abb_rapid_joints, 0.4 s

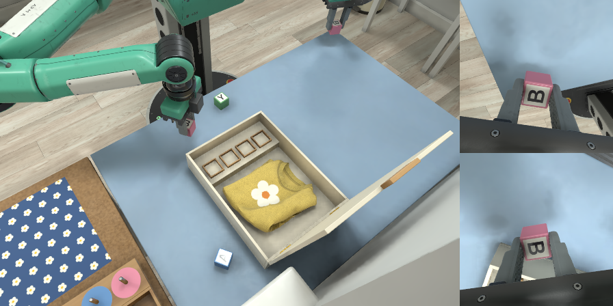R joints 77 65 -76 130 -93 95 29, 430 -282 843, -1 0 -100, -57 82 1, 31. L joints 102 76 -105 144 89 -86 43, 349 303 841, 1 0 -100, -40 -92 0, 31. Torso joints 500. Camera 882 -466 1474, -43 30 -85, 56 83 1
T_ROB_R: MoveAbsJ [77.0,65.5,-76.4,130.2,-92.5,94.8,29.3], vmax, fine, tool0;
T_ROB_R: g_MoveTo 31.1;
T_ROB_L: MoveAbsJ [101.6,76.5,-104.5,143.6,88.5,-85.7,43.1], vmax, fine, tool0;
T_ROB_L: g_MoveTo 31.1;
Set_torso [499.6];

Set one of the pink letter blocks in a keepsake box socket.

T_ROB_R: MoveAbsJ [78.5,64.2,-74.8,128.9,-90.4,96.8,45.1], vmax, fine, tool0;
T_ROB_R: g_MoveTo 26.2;
T_ROB_L: MoveAbsJ [104.3,71.0,-103.9,141.8,92.3,-86.1,39.8], vmax, fine, tool0;
T_ROB_L: g_MoveTo 26.2;
Set_torso [500.7];
